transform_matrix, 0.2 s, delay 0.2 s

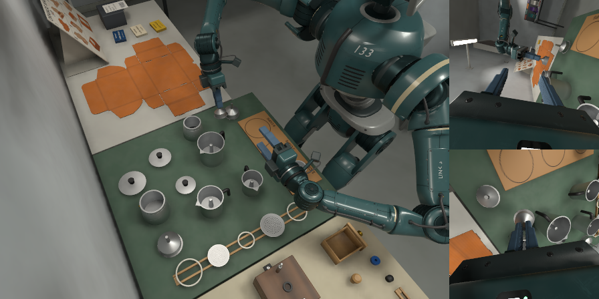R 408 -199 917, 0 34 -94, 14 93 34, 7. L 398 49 990, 0 -100 0, 0 0 -100, 64. Base. Camera 750 447 1674, -28 -50 -82, -87 49 0
right matrix: -0.990 0.141 -0.001 0.408 0.132 0.931 0.341 -0.199 0.049 0.338 -0.940 0.917; gripper: 0.007
left matrix: -1.000 -0.002 -0.004 0.398 0.004 0.002 -1.000 0.049 0.002 -1.000 -0.002 0.990; gripper: 0.064
base: 0.000 0.000 0.000

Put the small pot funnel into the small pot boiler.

right matrix: -0.950 0.314 0.000 0.405 0.215 0.651 0.728 -0.138 0.229 0.691 -0.686 0.948; gripper: 0.000
left matrix: -1.000 -0.002 -0.004 0.399 0.004 0.002 -1.000 0.049 0.002 -1.000 -0.002 0.990
